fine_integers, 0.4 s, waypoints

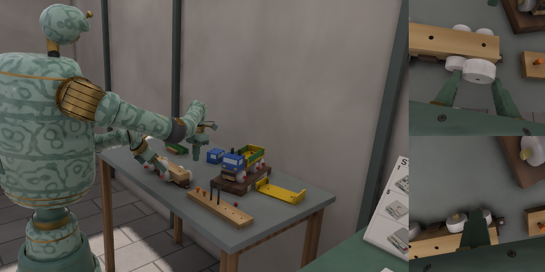R 581 -104 102, 0 0 -100, 0 -100 0, 0. L 413 -82 92, 65 -8 -75, -12 -99 0, 49. Base. Camera -305 -1196 658, 62 72 -31, 77 -64 4
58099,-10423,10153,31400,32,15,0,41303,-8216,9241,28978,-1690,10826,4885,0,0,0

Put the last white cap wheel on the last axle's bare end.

58108,-10414,10146,31405,32,22,0,40076,-10278,8659,29027,-83,11930,3860,-4,-4,0
